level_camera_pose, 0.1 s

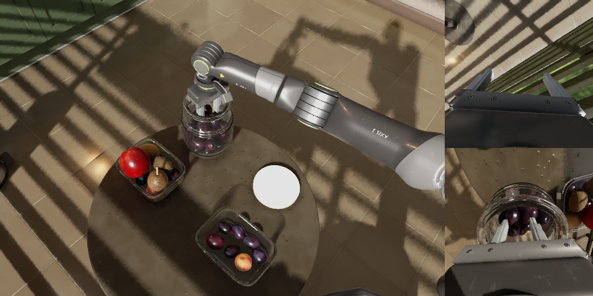R -24 779 648, 0 100 0, -78 0 -63, 46. L -38 841 -308, 0 100 0, 16 0 -99, 110. Camera 950, 2 83 56, 100 -2 0
R494695412500600500422500437046 L490710173500600500516500401110

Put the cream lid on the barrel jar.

R494693412500600500422500437046
